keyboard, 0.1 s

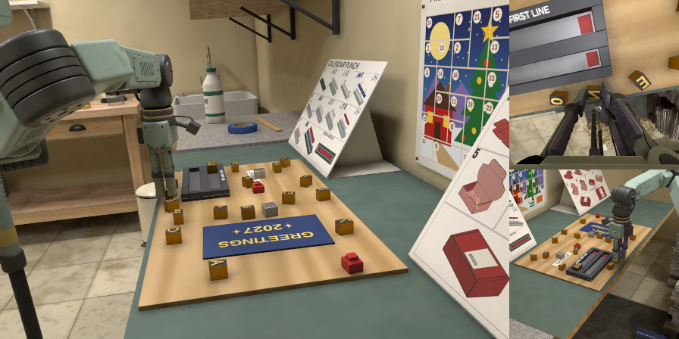R -211 278 867, 0 100 0, -7 0 -100, 25. Camera 1177, -2 28 96, 100 7 0

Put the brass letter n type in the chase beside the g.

> r11 x4
